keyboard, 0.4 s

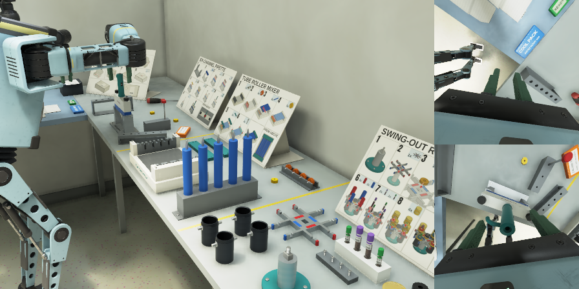R -441 466 1927, 1 100 1, 88 0 -48, 96. L -748 514 2108, -1 100 0, 65 1 76, 30. Base. Camera 1508, 0 38 93, 100 0 0

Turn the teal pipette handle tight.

R> q40 x40
